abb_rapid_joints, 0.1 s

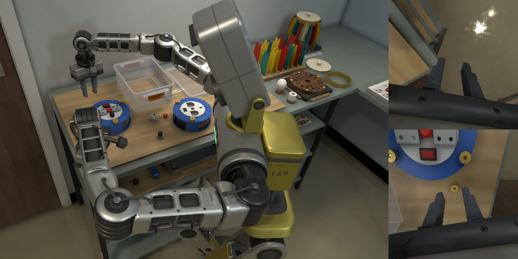R joints 102 42 -103 51 -77 91 -126, 568 -377 935, 1 6 -100, 72 70 5, 31. L joints 97 17 -88 87 96 -94 -124, 454 28 934, 0 0 -100, 25 97 0, 30. Torso joints 330. Base. Camera 222 678 1705, -5 -75 -66, -100 1 7
T_ROB_R: MoveAbsJ [102.1,42.4,-102.7,51.0,-77.1,91.2,-126.3], vmax, fine, tool0;
T_ROB_R: g_MoveTo 31.0;
T_ROB_L: MoveAbsJ [96.6,17.2,-87.9,87.2,96.1,-94.4,-124.2], vmax, fine, tool0;
T_ROB_L: g_MoveTo 29.6;
Set_torso [330.3];
Set_base [0.0,0.0,0.0];

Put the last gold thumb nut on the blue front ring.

T_ROB_R: MoveAbsJ [97.5,38.8,-104.0,43.3,-79.0,88.0,-126.2], vmax, fine, tool0;
